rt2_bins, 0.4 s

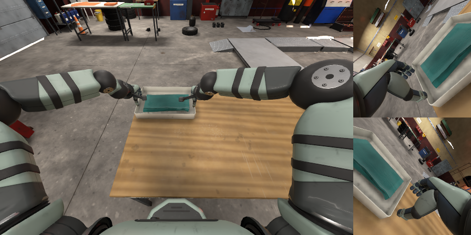R 616 -90 944, 17 1 -99, 99 0 17, 57, tips 13 4 104, 17 74 105, 3 74 105, -10 74 102. L 623 201 946, 17 0 -99, -99 0 -17, 57, tips 13 -5 105, 18 -74 106, 4 -74 105, -11 -74 102. Base. Head 0 50. Camera 133 1 1378, 64 0 -77, 0 -100 0

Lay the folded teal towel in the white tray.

0 108 108 144 128 120 128 76 128 128 128 128 128 128 128 128 128 128 128 128 107 137 144 128 121 128 75 128 128 128 128 128 128 128 128 128 128 128 128 128 128 128 128 128
